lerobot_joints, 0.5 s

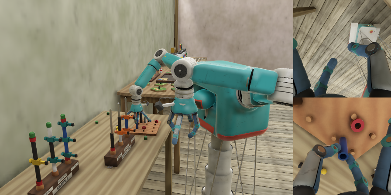R joints 46 100 -85 109 89 -47 -38, 297 -542 70, 0 -1 -100, 52 85 -1, 14, tips 0 -12 124, 93 0 111, 0 16 124, -96 0 109. L joints 92 89 -71 114 -69 95 5, 389 360 367, 0 0 -100, 75 -66 0, 30, tips 0 22 123, 96 0 109, 0 -22 123, -96 0 108. Torso joints 432. Base. Camera 749 1100 728, -29 -91 -28, -95 31 -2
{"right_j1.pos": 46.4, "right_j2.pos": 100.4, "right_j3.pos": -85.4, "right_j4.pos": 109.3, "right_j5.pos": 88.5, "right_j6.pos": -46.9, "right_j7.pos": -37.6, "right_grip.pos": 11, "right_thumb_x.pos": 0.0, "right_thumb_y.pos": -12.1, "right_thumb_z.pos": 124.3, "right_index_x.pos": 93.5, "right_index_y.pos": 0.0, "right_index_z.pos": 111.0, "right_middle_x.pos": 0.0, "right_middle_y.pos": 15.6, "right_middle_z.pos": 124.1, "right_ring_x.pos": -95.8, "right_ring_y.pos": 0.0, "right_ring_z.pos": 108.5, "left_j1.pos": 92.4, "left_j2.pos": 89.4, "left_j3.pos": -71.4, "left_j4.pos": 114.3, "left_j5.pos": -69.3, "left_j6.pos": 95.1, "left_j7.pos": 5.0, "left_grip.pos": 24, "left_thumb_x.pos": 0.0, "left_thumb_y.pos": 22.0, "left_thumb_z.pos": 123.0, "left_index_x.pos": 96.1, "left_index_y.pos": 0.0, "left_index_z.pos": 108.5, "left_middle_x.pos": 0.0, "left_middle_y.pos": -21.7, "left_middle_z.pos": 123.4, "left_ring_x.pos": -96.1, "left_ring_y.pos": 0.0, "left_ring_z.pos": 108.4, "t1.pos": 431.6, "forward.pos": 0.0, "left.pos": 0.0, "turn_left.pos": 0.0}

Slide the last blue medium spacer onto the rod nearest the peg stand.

{"right_j1.pos": 47.2, "right_j2.pos": 102.0, "right_j3.pos": -84.6, "right_j4.pos": 110.5, "right_j5.pos": 89.6, "right_j6.pos": -48.3, "right_j7.pos": -38.2, "right_grip.pos": 0, "right_thumb_x.pos": 0.0, "right_thumb_y.pos": -3.9, "right_thumb_z.pos": 118.2, "right_index_x.pos": 88.8, "right_index_y.pos": 0.0, "right_index_z.pos": 114.8, "right_middle_x.pos": 0.0, "right_middle_y.pos": 1.6, "right_middle_z.pos": 116.1, "right_ring_x.pos": -89.6, "right_ring_y.pos": 0.0, "right_ring_z.pos": 113.7, "left_j1.pos": 92.4, "left_j2.pos": 89.5, "left_j3.pos": -71.4, "left_j4.pos": 114.4, "left_j5.pos": -69.3, "left_j6.pos": 95.1, "left_j7.pos": 4.9, "left_grip.pos": 24, "left_thumb_x.pos": 0.0, "left_thumb_y.pos": 22.1, "left_thumb_z.pos": 123.0, "left_index_x.pos": 96.1, "left_index_y.pos": 0.0, "left_index_z.pos": 108.5, "left_middle_x.pos": 0.0, "left_middle_y.pos": -21.8, "left_middle_z.pos": 123.4, "left_ring_x.pos": -96.2, "left_ring_y.pos": 0.0, "left_ring_z.pos": 108.3, "t1.pos": 431.6, "forward.pos": 0.0, "left.pos": 0.0, "turn_left.pos": 0.0}
